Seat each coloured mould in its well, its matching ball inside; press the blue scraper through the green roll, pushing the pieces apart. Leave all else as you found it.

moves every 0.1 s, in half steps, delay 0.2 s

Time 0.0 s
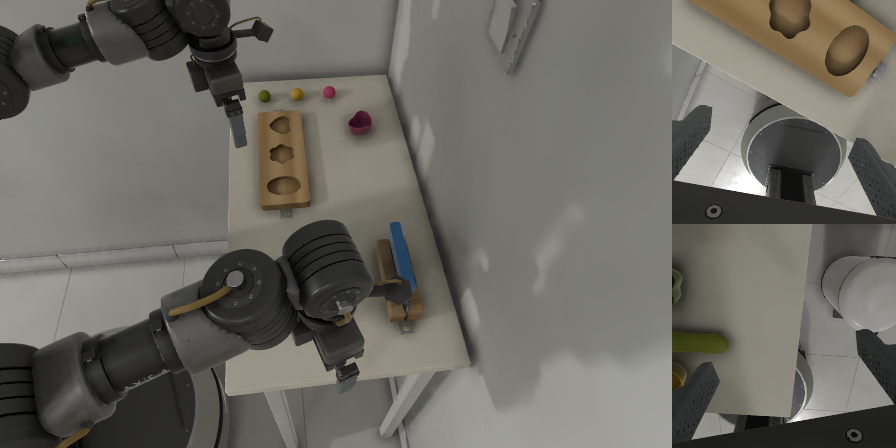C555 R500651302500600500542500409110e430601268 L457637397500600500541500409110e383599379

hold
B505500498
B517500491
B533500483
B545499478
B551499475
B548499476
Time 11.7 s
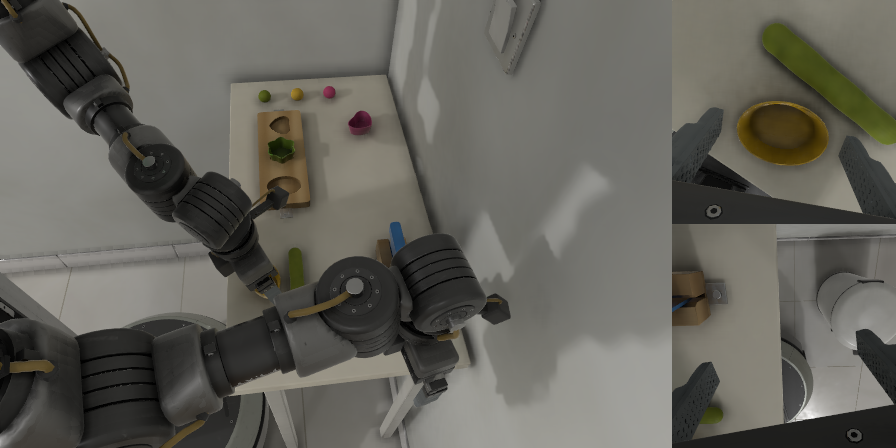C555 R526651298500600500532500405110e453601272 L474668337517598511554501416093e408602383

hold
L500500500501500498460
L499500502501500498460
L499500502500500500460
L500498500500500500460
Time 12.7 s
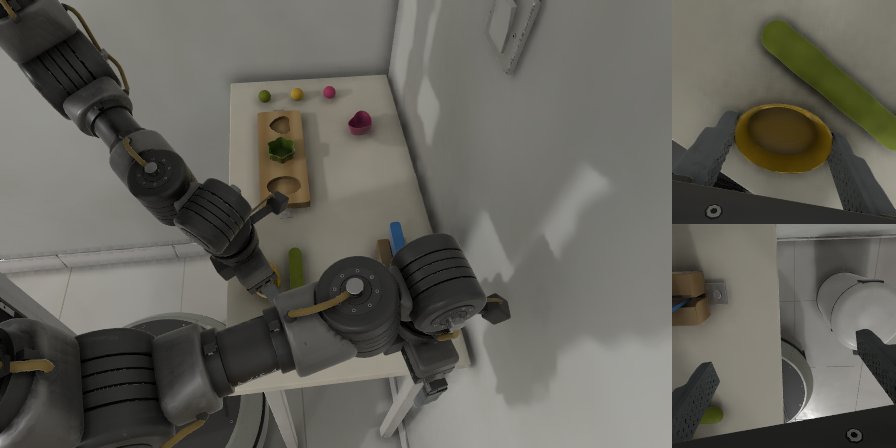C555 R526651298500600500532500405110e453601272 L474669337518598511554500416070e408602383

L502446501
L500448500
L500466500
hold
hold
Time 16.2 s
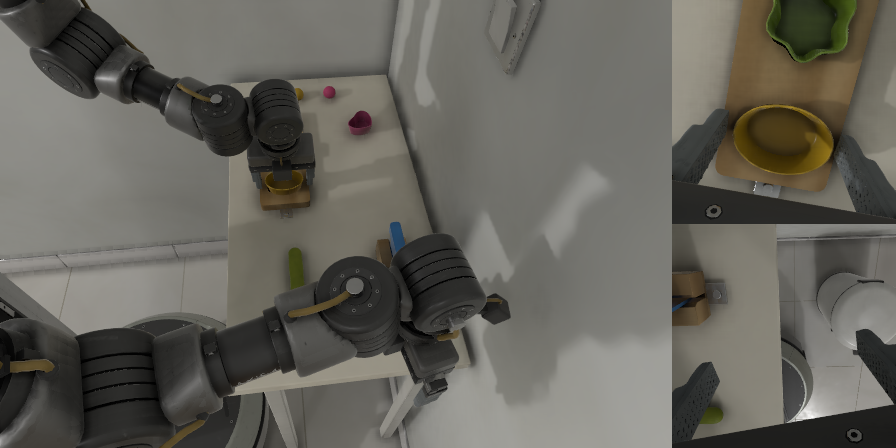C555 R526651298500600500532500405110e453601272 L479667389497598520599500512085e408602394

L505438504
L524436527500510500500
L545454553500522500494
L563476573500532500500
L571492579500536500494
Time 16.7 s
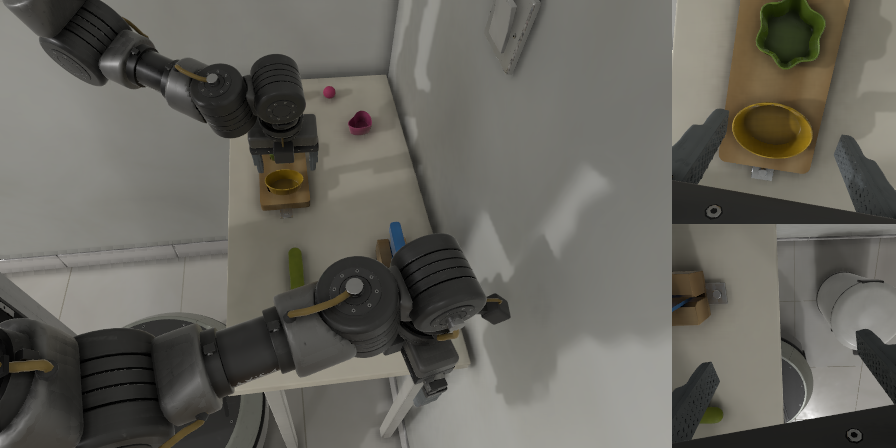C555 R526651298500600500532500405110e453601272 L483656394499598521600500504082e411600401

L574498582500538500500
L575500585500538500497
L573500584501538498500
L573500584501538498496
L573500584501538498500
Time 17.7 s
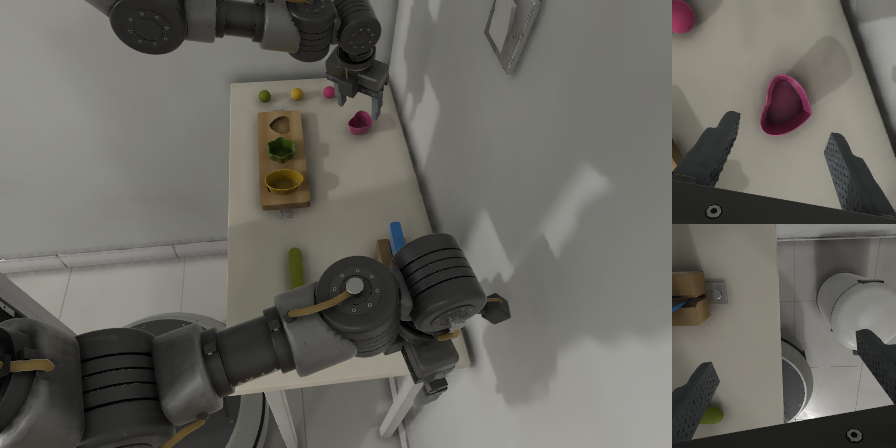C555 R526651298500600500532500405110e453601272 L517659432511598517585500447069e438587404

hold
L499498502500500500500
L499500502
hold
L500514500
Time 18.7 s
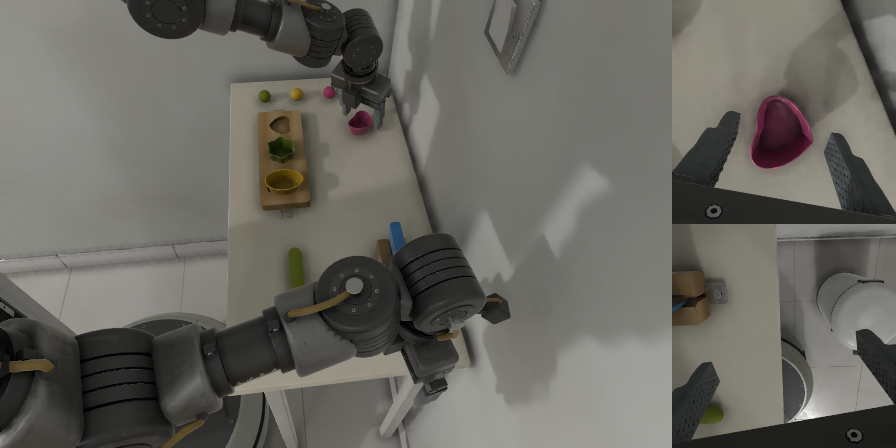C555 R526651298500600500532500405110e453601272 L518668433511598517584500446069e444582405

hold
hold
L498500499500498500460
L500500500500498500460
L500500500500500500460
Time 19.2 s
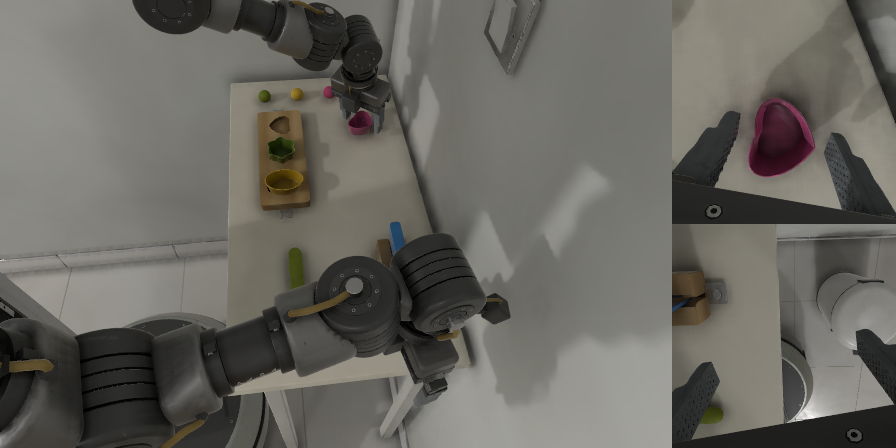C555 R526651298500600500532500405110e453601272 L518669433511598517584500446069e445581405

L500500500500500500460
L500500500500500500460
L500500500500500500490
L500488500500500500490
L500468500500500500490
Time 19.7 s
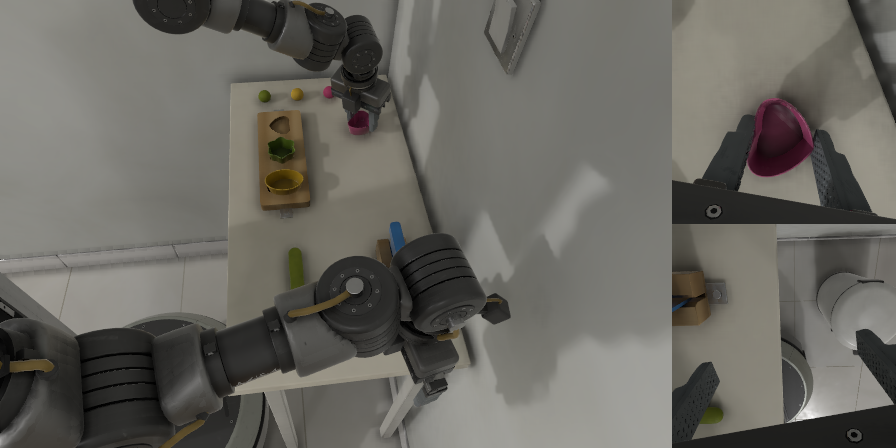C555 R526651298500600500532500405110e453601272 L518669433511598517584500446044e445581405

L500450500
L497444501
L497454501
hold
L500494500
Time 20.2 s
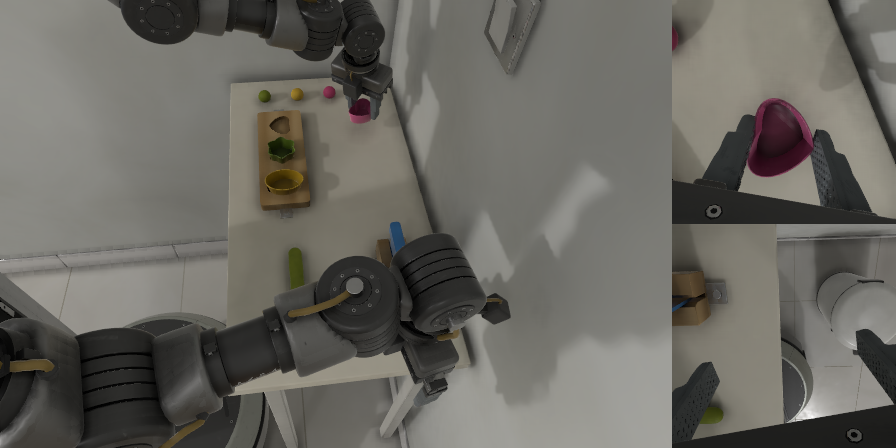C555 R526651298500600500532500405110e453601272 L518658433512598517584500446044e439586405

hold
hold
L490500498500516500500
L481500499500532500500e464520513
L474500500500542500500
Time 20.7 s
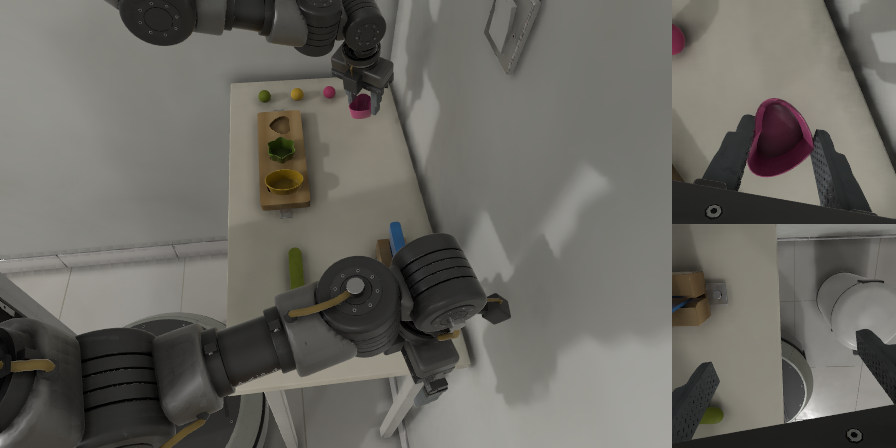C555 R526651298500600500532500405110e453601272 L518657433512598517582500443044e438586405

L474500500500542500500
L475500498498542499500
L476500496500540500500
L475500498500540500500
L475500498500540500500
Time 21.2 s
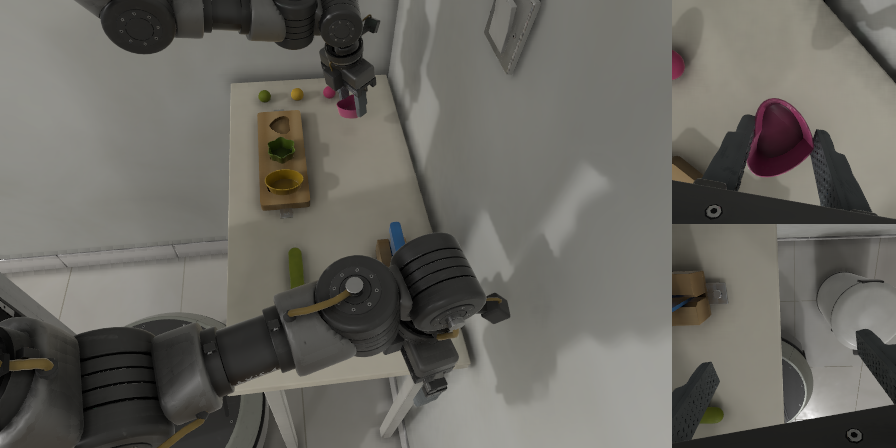C555 R526651298500600500532500405110e453601272 L511657433517598512556500417044e427592407

L475500498500542500500
L475500498500542500500
L475500498500542500500
L476500496500540500500
L474500496499540502500
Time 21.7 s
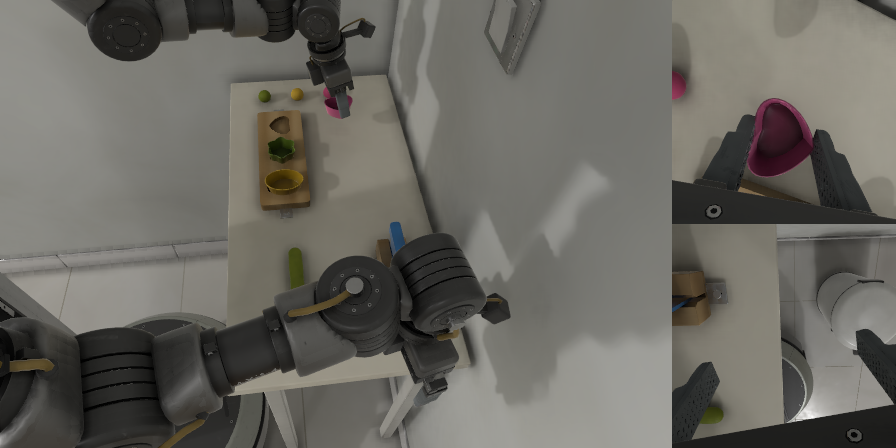C555 R526651298500600500532500405110e453601272 L505657432521598505523500403044e421595408

L474500496499540502500
L475500498500542500500
L475502498500542500500
L473500498500542500500
L474500496497540501500
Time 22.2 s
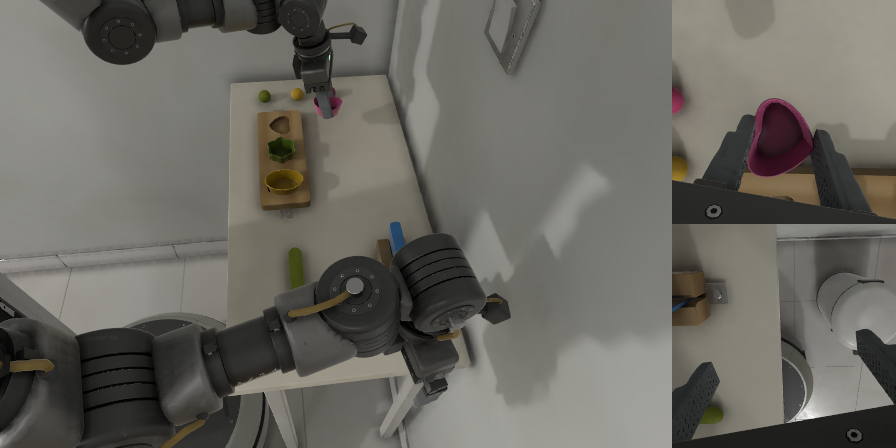C555 R526651298500600500532500405110e453601272 L499658432521598498487500401044e418596408

L473500498499540502500
L473500498500542500500
L473500498500542500500
L473500498500542500500
L472498499500540500500
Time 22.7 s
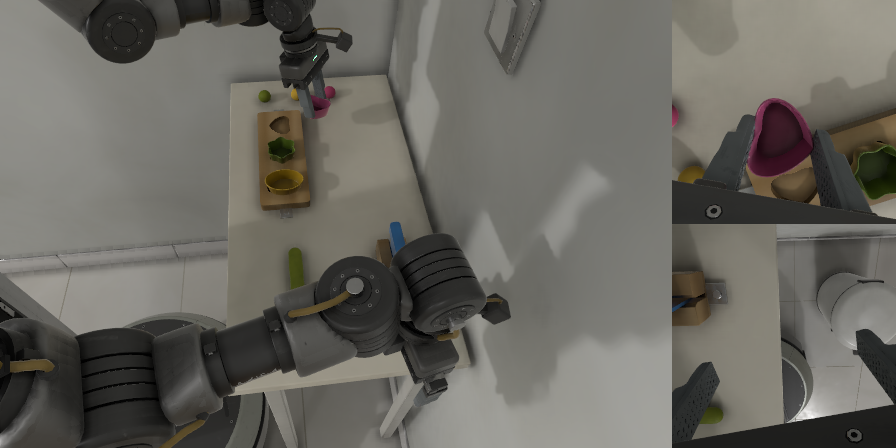C555 R526651298500600500532500405110e453601272 L492658431519598490453500412044e418596408

L472500499499540502500
L473500498499540502500e512496496
L473500498500542500500e513498484
L473500498500542500500e514500476
L473498498500542500500e518498477
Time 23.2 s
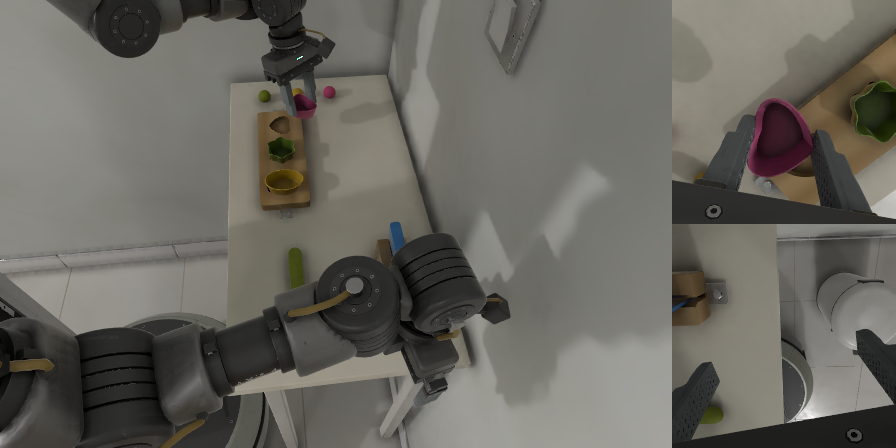C555 R526651299500600500532500405110e453601272 L485658430514598484424500434044e420596408

L473500498500542500500e519496475
L470500499501540503500e519498475
L470500499501540503500e517496475
L473500498500540500500e514498476
L473510498500538500500e500502489
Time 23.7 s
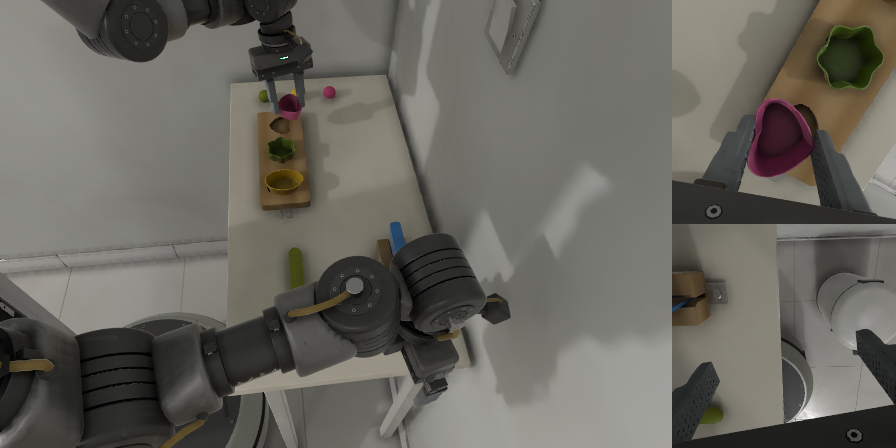C555 R526651298500600500532500405110e453601272 L478657430507598480406500465044e424595402

L477520499500534500500e482508506
L484532502500522500500e465512522
L495538502500508500500e457512530
L499536502
L500530500
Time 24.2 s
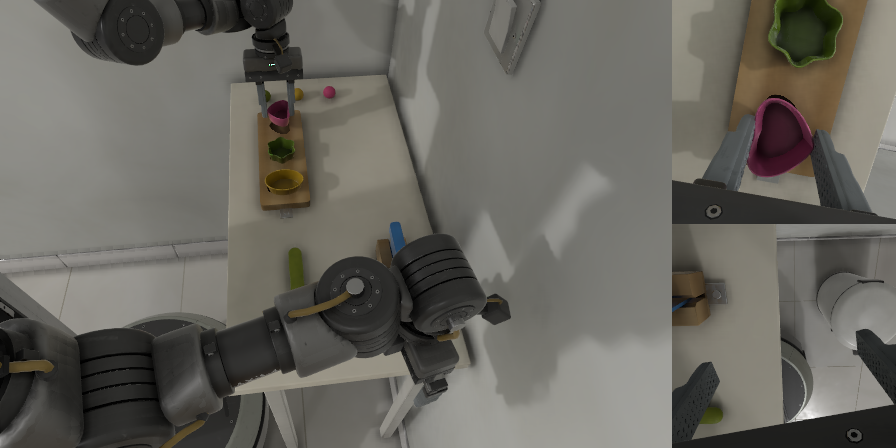C555 R526651298500600500532500405110e453601272 L473663430502598479401500489044e419597404

L501516498
hold
L500500500
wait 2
L500500500500500500515
hold
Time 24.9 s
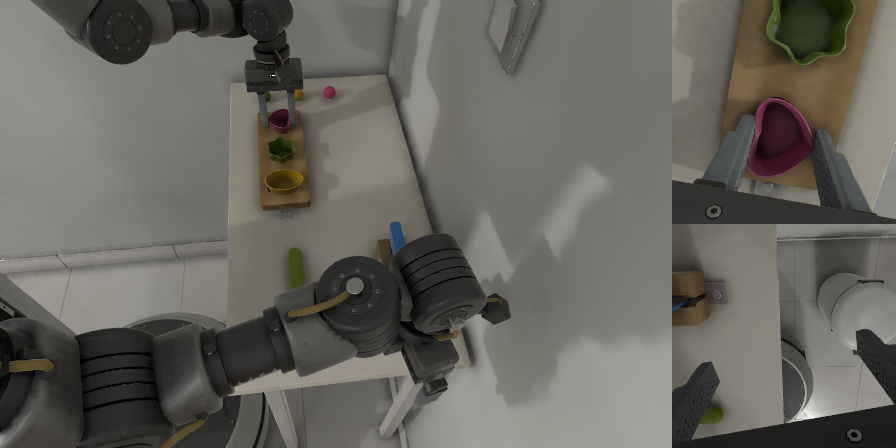C555 R526651298500600500532500405110e453601272 L473667430503598479401500488044e416597407

hold
hold
L501484503502498501500
L500456506502492501500e530500448
L497450512502482501500e530502432
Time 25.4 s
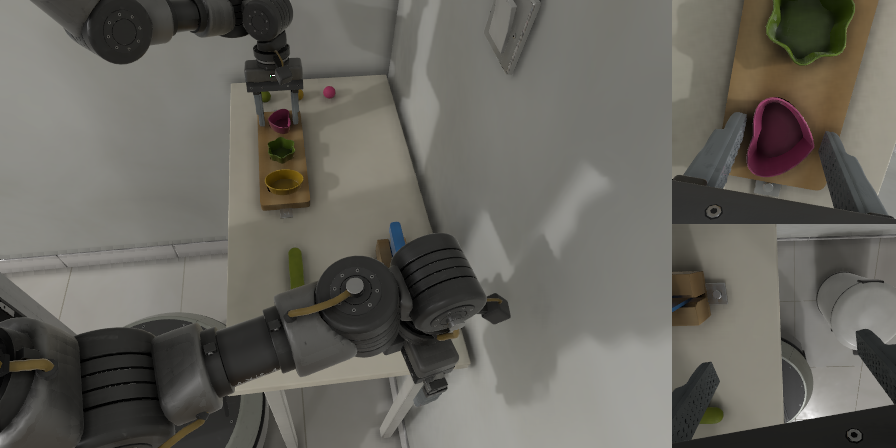C555 R526651298500600500532500405110e453601272 L473666430503598479401500488059e416597406

L490468520504470502500
L487488527507464503497
L484498533507460503500
L486502533507458503500
L488502534507460503500
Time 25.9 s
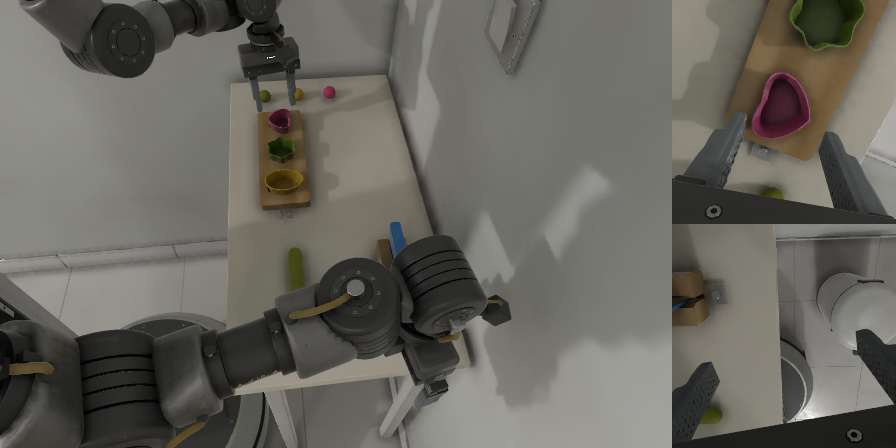C555 R526651298500600500532500405110e453601272 L471659435506599485407500463056e417599398

L490500530507460503500
L488500530507460505500
L485500531505460504497
L487500531505460504500
L487502531505460504500
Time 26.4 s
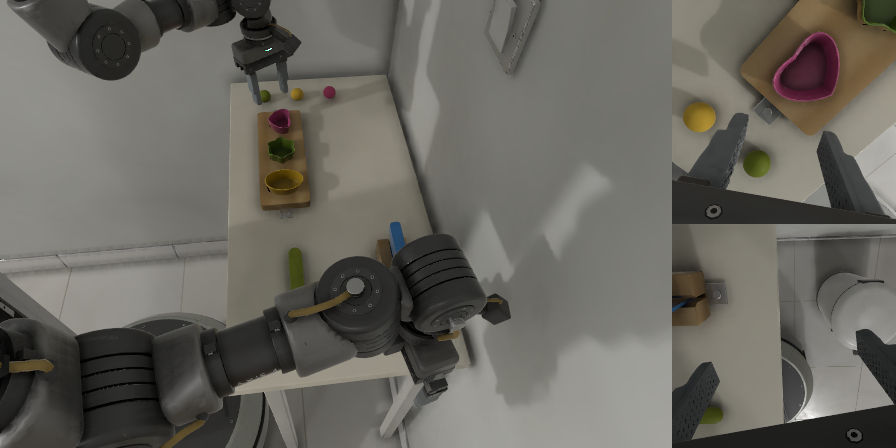C555 R526651298500600500532500405110e453601272 L468659444506600492426500433053e411600400

L487502531506460507500
L488500530504460506500
L486500529504460506500
L486500529504460506497
L486500529504462506500
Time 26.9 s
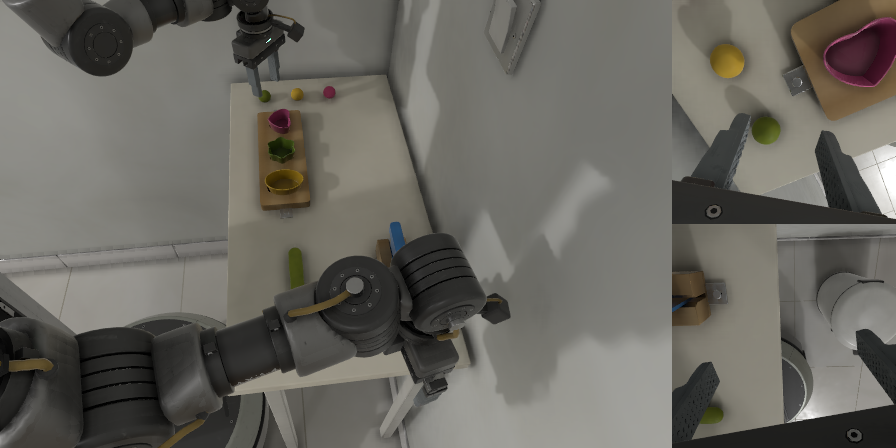C555 R526651298500600500532500405110e453601272 L465660451503600498454500411053e407601405

L488500523502470505500
hold
hold
L500500500500500500500
hold
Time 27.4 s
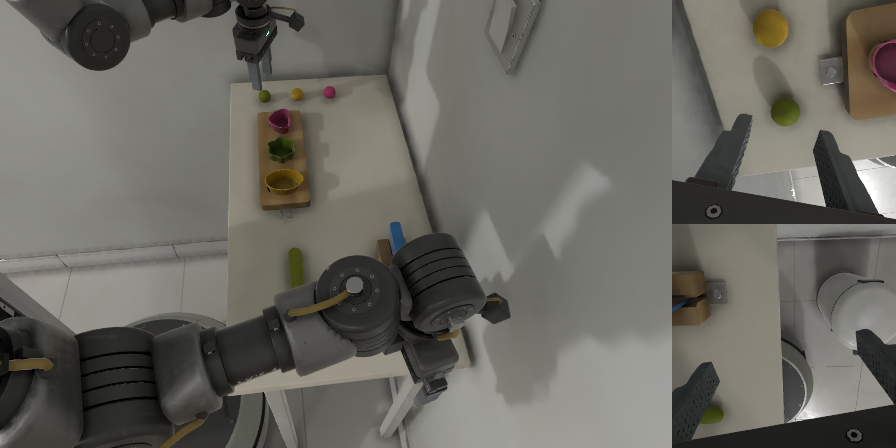C555 R526651298500600500532500405110e453601272 L463660456500600500473500404050e406600407

hold
hold
L500528500
L501554498
L499558497
L498538499
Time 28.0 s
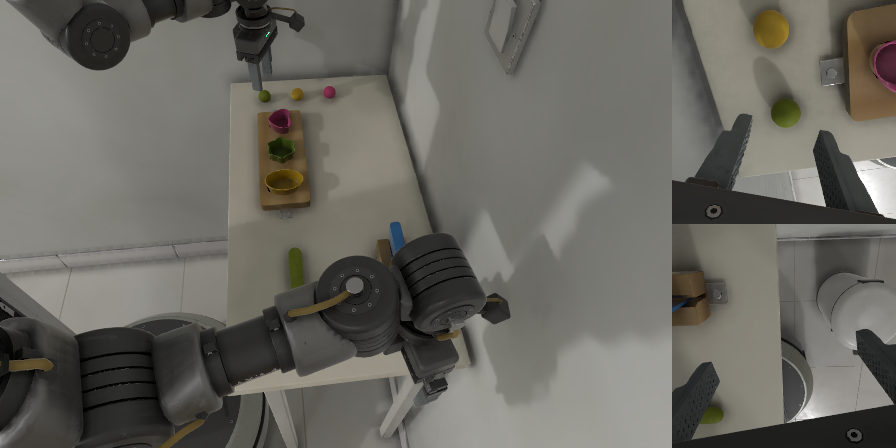C555 R526651298500600500532500405110e453601272 L463663456500600500473500404050e405600410

L500518500
hold
hold
L500498500500500500475
hold
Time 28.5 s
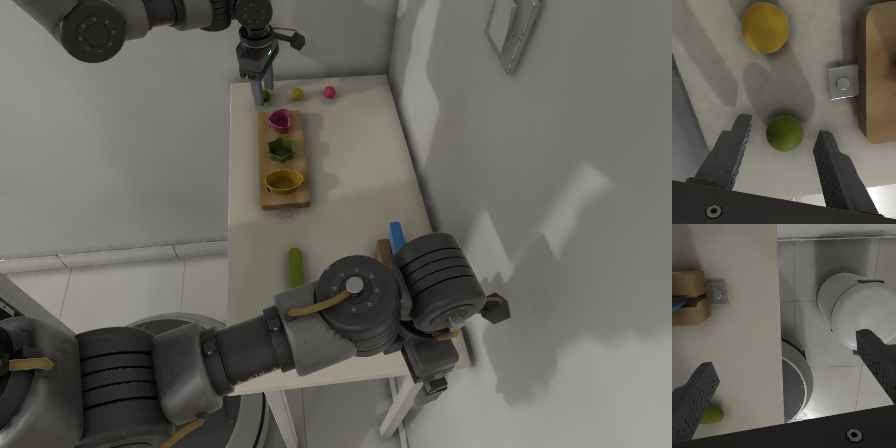C555 R526651298500600500532500405110e453601272 L463670456500600500473500404050e404599412

hold
hold
L500500500
L500500500500500500497
hold
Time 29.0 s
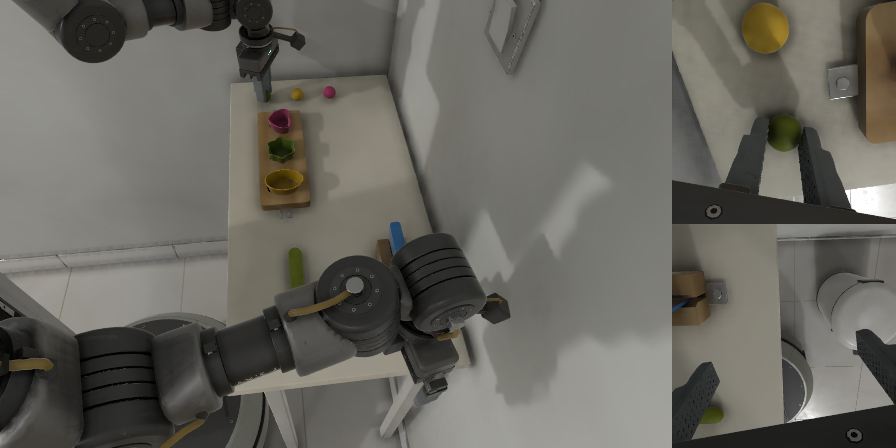C555 R526651298500600500532500405110e453601272 L463670456500600500473500404025e404599412

hold
L500496500
L500472500
L500446500
L501430498500500500503
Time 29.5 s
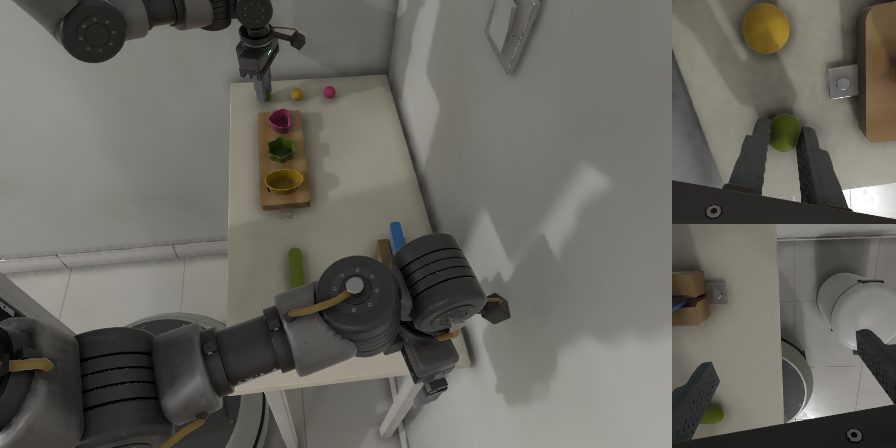C555 R526651299500600500532500405110e453601272 L463668456500600500473500404023e404600411

L499434497
L498458499
L500484500
L499498502
hold
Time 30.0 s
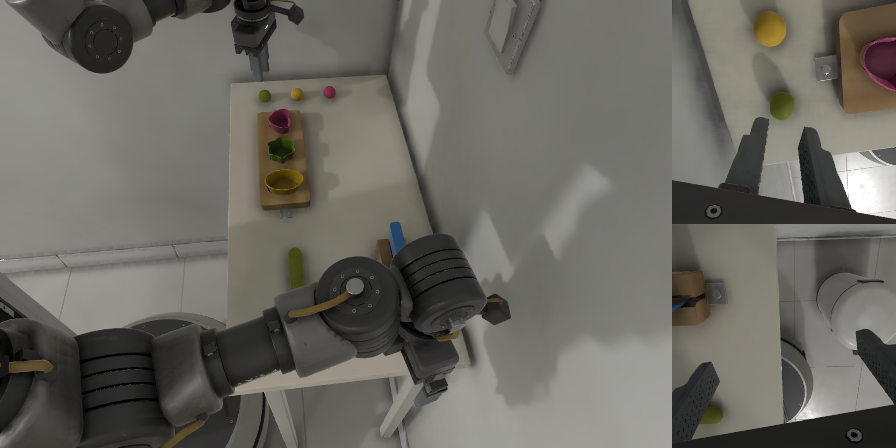C555 R526651298500600500532500405110e453601272 L463656456500600500473500404026e408600405

hold
hold
hold
hold
L500508500500500500512
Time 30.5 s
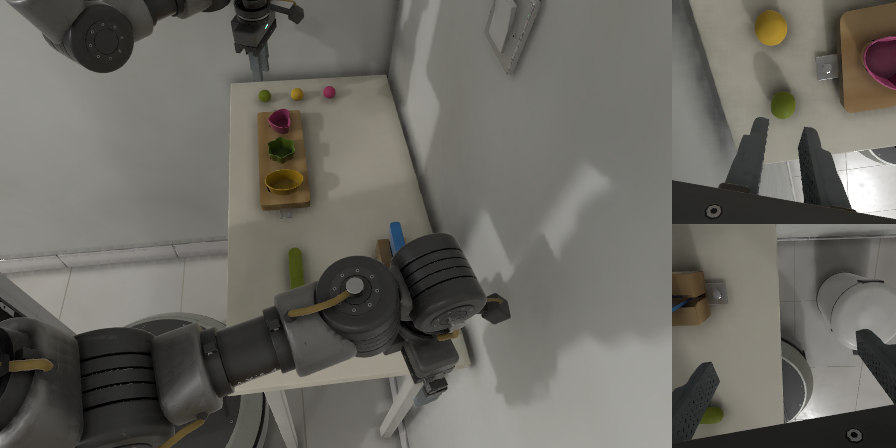C555 R526651298500600500532500405110e453601272 L462656456500600500473500404026e408600405

L502514501501500498524
L500520500
L500518500
hold
L500504500
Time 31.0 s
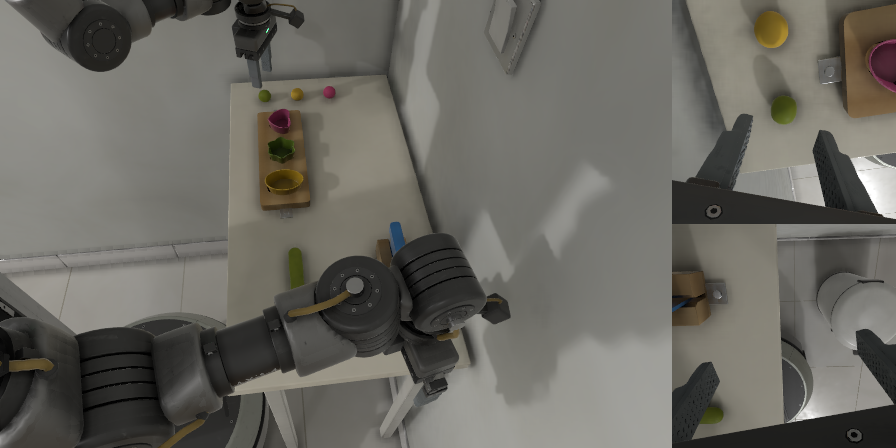C555 R526651298500600500532500405110e453601272 L463659456500600500473500404050e406600407

hold
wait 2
L501528498
L501554498
L498556499499500502500
L499540502
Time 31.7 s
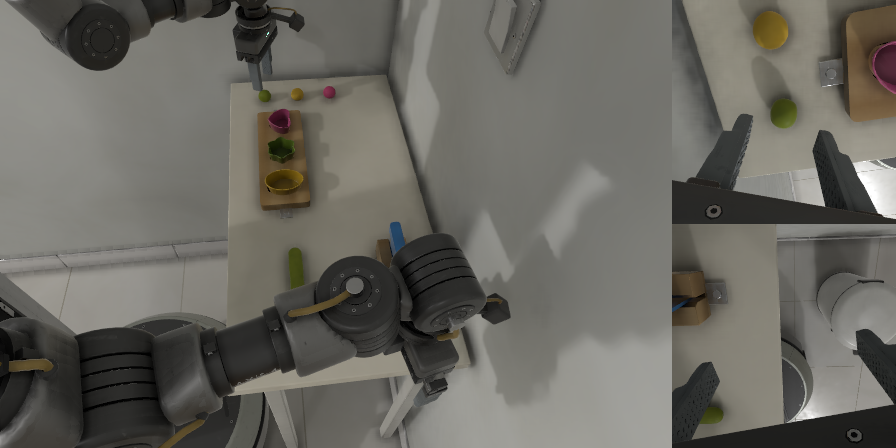C555 R526651298500600500532500405110e453601272 L463663456500600500473500404050e404600410

L499520502
hold
hold
L501498498500500500475
hold
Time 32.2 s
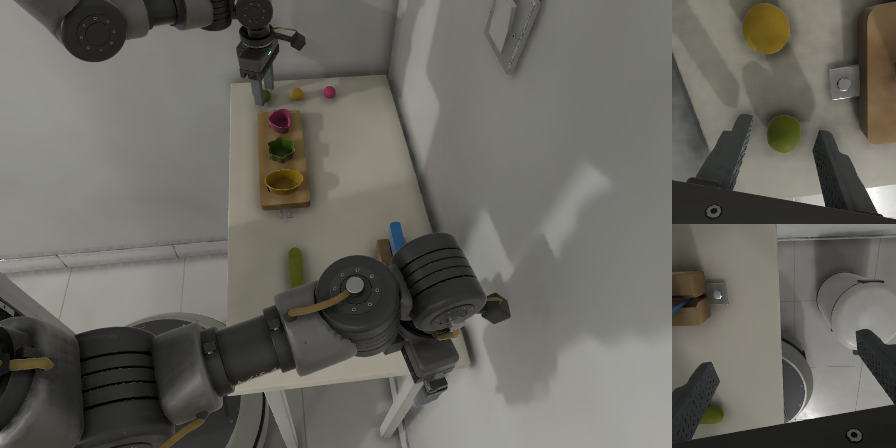C555 R526651298500600500532500405110e453601272 L463670456500600500473500404050e404599412

hold
hold
L500494500
L500472500
L500446500
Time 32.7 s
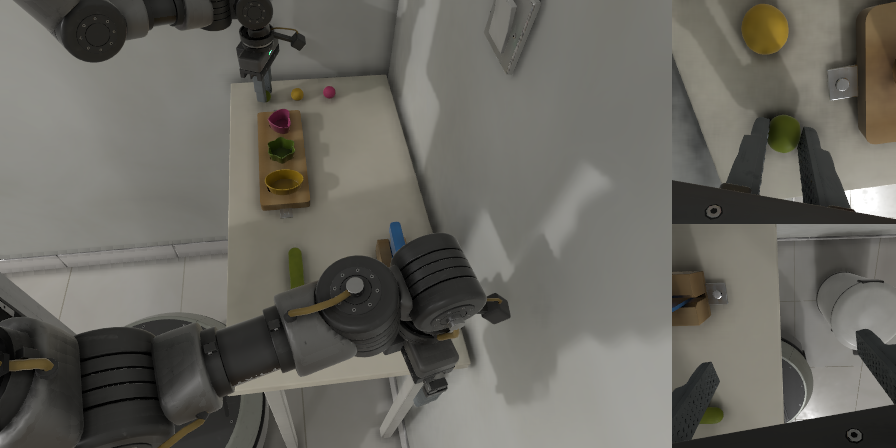C555 R526651298500600500532500405110e453601272 L463670456500600500473499404025e404599412

L500432500
L498434499
L498456499
hold
hold
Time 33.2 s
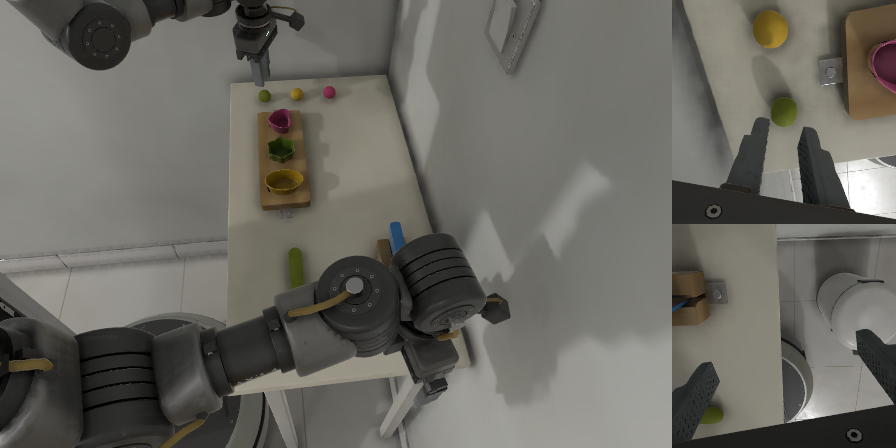C555 R526651298500600500532500405110e453601272 L463657456500600500473500404025e408600405

L500500500
hold
L501504498500500500513
L500512500
L499518502503500499525
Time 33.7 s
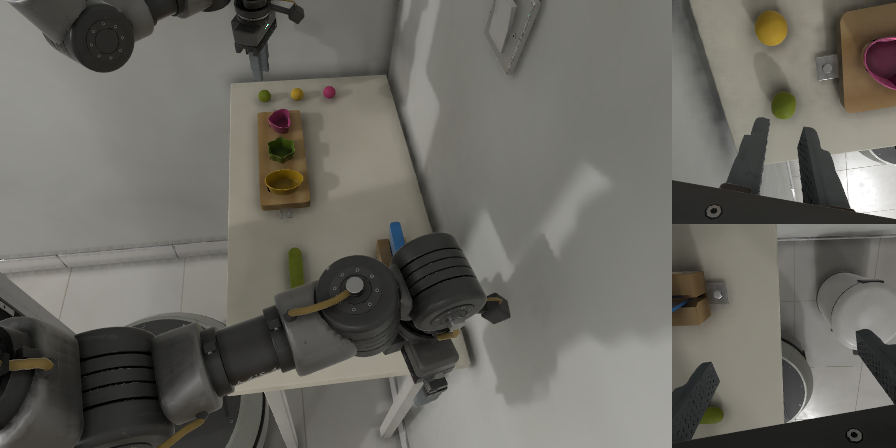C555 R526651298500600500532500405110e453601272 L463656456500600500473499404025e408600406

L501518503
L500514500500500500500
L500508500
hold
hold
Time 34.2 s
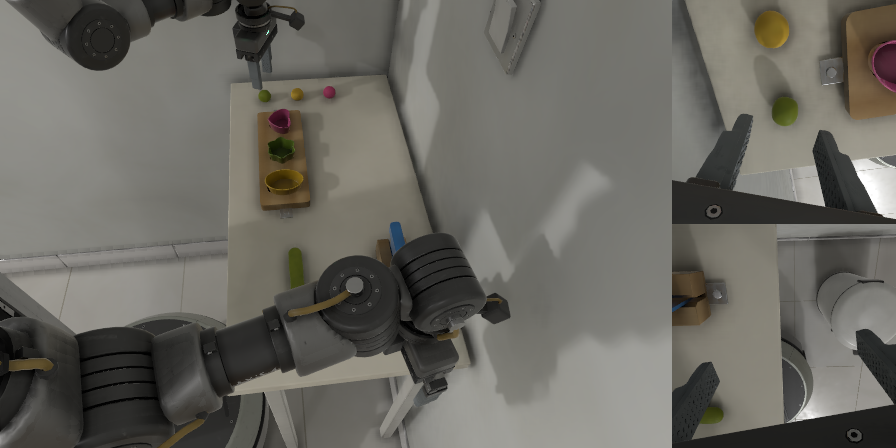C555 R526651299500600500532500405110e453601272 L463660456500600500473500404050e406600408

hold
L499528497
L499554497
L498556499
L499540502
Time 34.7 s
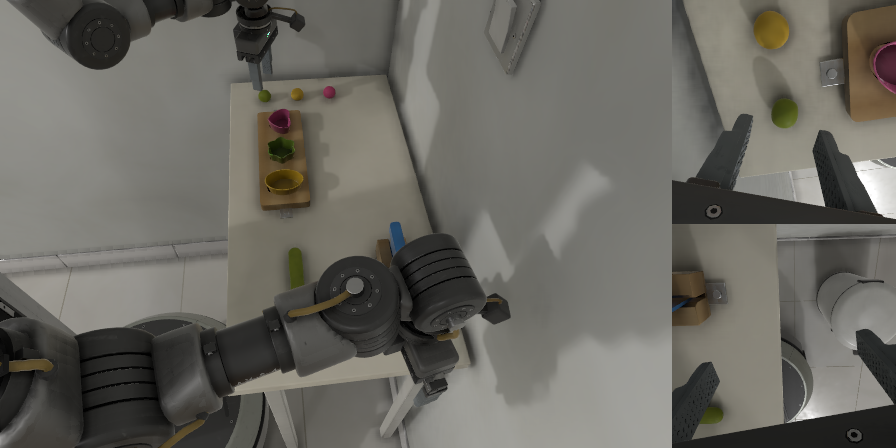C555 R526651298500600500532500405110e453601272 L463663456500600500473500404050e404600410

L500520500
hold
hold
L500498500501500498475
hold
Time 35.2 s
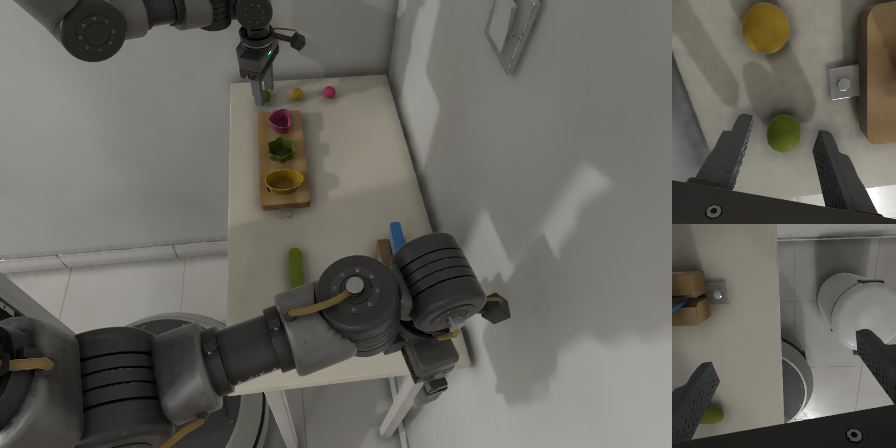C555 R526651298500600500532500405110e453601272 L463670456500600500473500404050e403599412

hold
hold
L500494500
L501472498
L501446498
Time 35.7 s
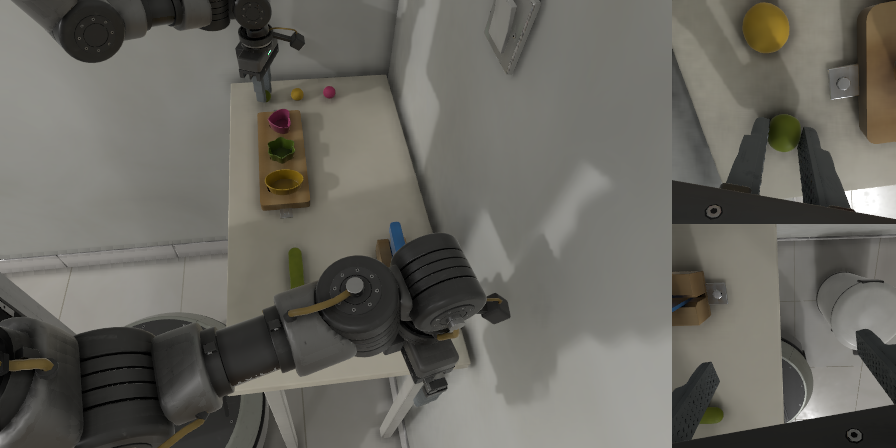C555 R526651298500600500532500405110e453601272 L463670456500600500473500404025e403600412

L500430500
L500432500
L498456499
hold
hold
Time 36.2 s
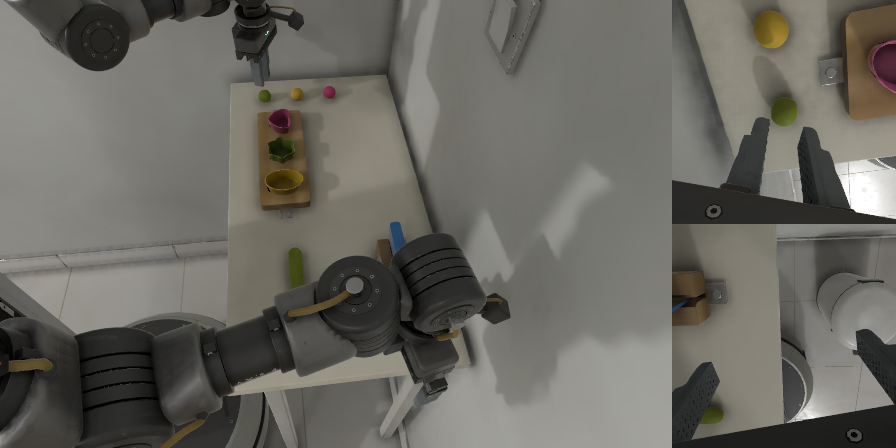C555 R526651298500600500532500405110e453601272 L463657456501600501473501404025e407600405

hold
L502508501499500502513
L502516501497500501525
L502520501
L499518502
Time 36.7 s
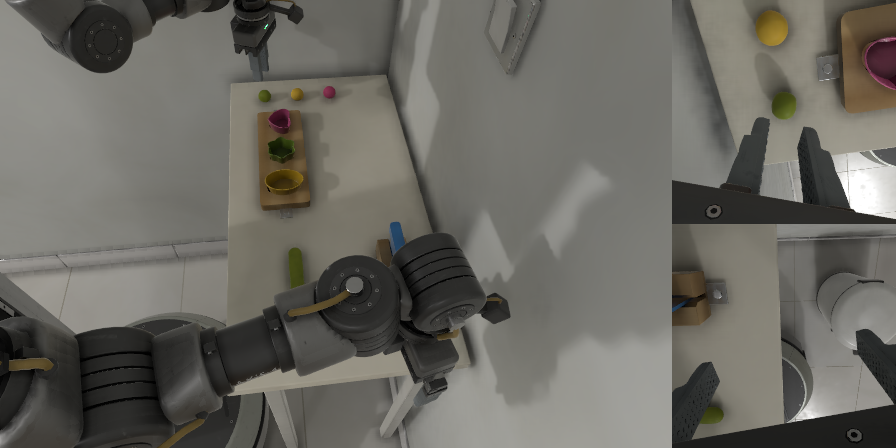C555 R526651298500600500532500405110e453601272 L463657456500600500473500404025e407600406

L498512499
L500504500
hold
hold
hold
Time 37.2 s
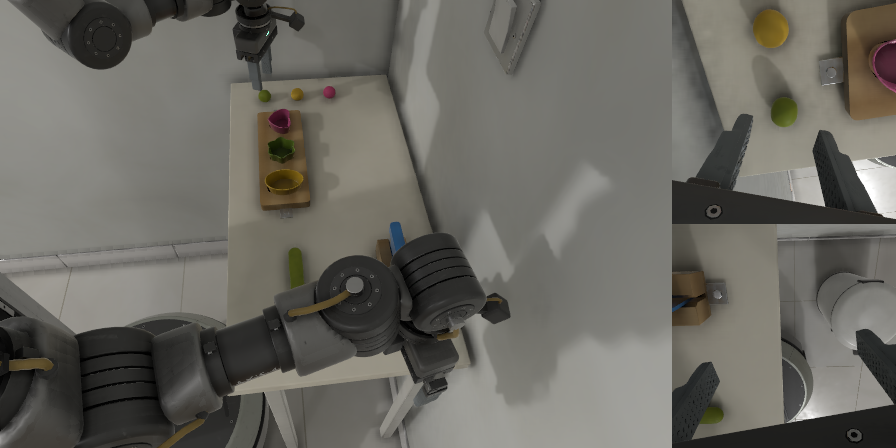C555 R526651298500600500532500405110e453601272 L463660456500600499473499404050e407600408

L500528500
L499554497502500501500
L496558498
L498540499
L500520500
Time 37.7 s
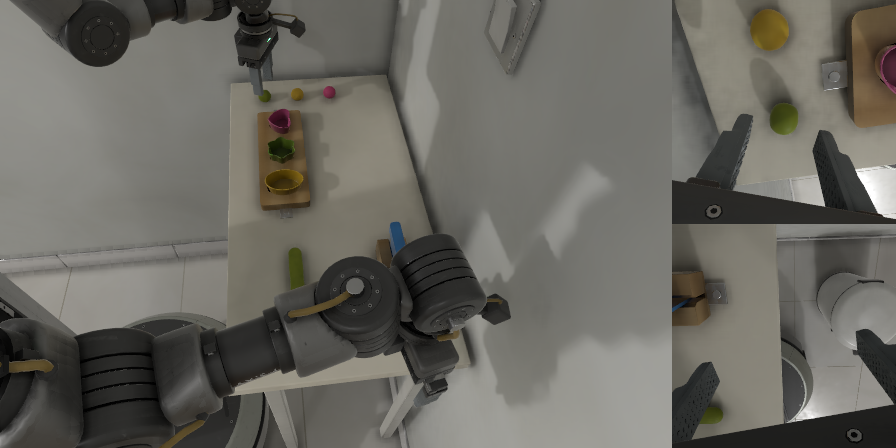C555 R526651298500600500532500405110e453601272 L463667456499600500473500404050e404600412

hold
hold
L500498500500500500475
hold
hold
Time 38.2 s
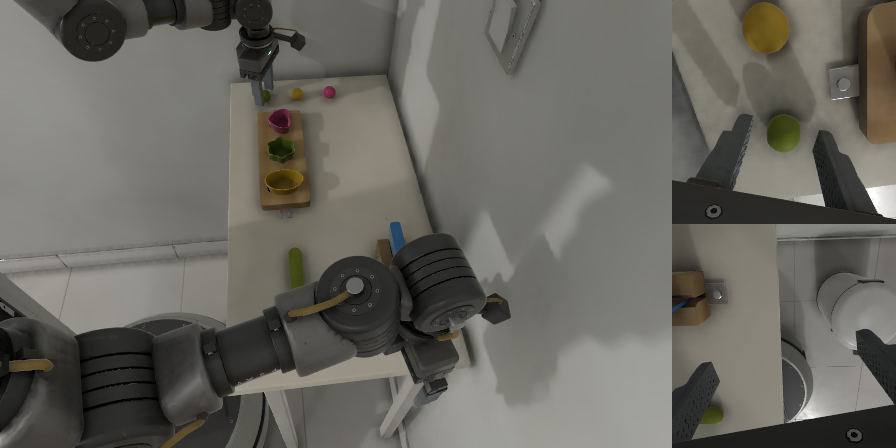C555 R526651298500600500532500405110e453601272 L463670456500600500473500404050e403599413

L500500500
hold
hold
L500496500
L500472500
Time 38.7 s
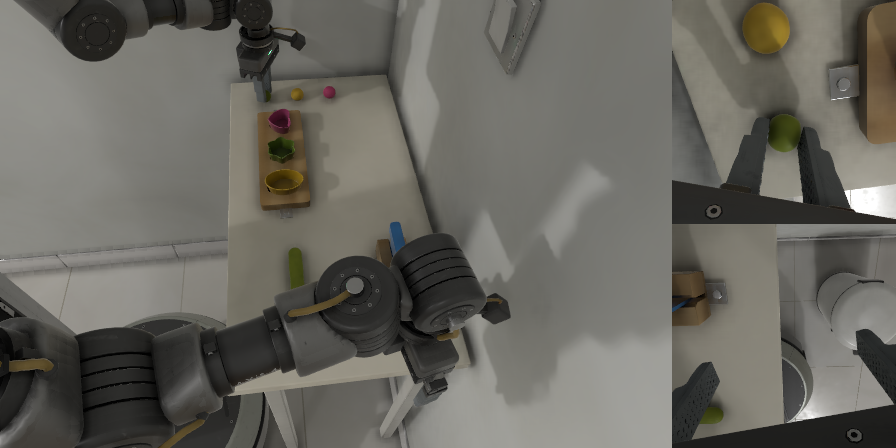C555 R526651298500600500532500405110e453601272 L463670456499600500473500404025e404599413

L500446500
L500430500
L499432497
L499456497
L500484500
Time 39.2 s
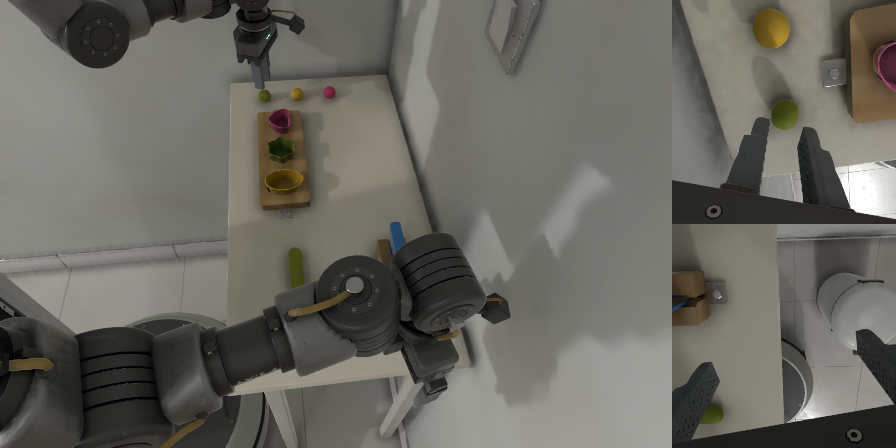C555 R526651298500600500532500405110e453601272 L463658456500600500473500404025e407600407

L499498502
hold
hold
L501506498500500500513
L501514498500500500525
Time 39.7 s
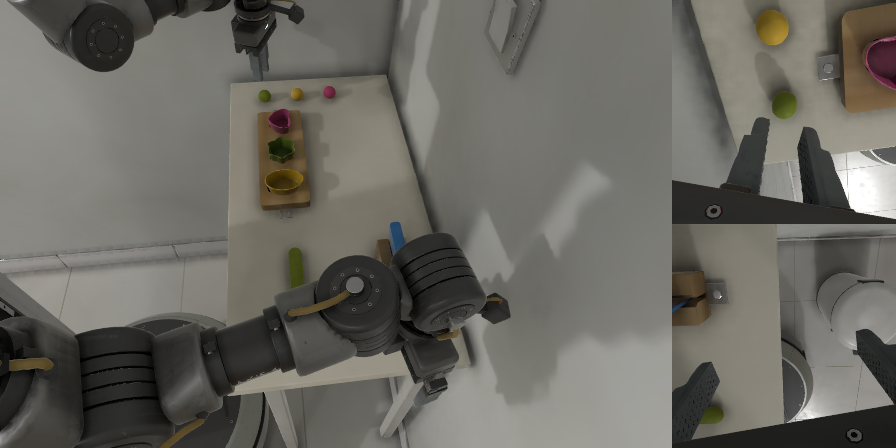C555 R526651299500600500532500405110e453601272 L462656456500600500473500404025e408600406

L500520500
L501518503
L499512502
hold
hold
